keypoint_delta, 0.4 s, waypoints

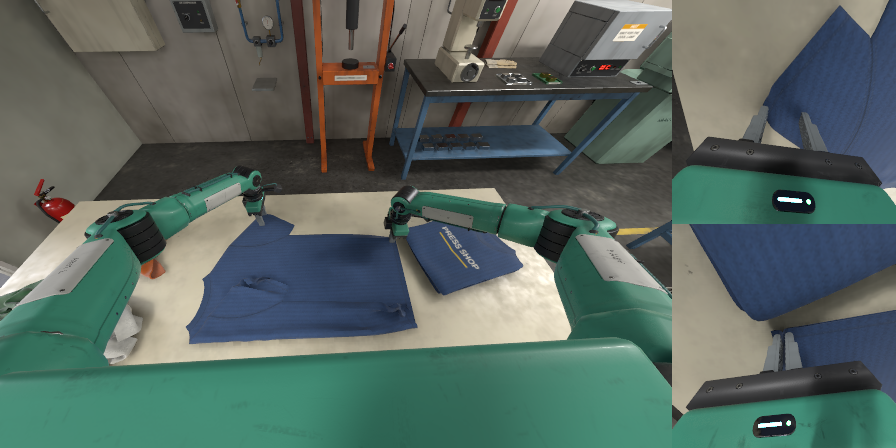R 216 710 489, 0 100 0, 4 0 -100, 5. L -300 705 587, 0 100 -1, 5 -1 -100, 47. Base. Head -3 52. Camera 1525, 0 79 62, 100 0 0

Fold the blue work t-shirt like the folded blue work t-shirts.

R500501500500500495500500504 L501509498500500504500500495 B500500500 E500500
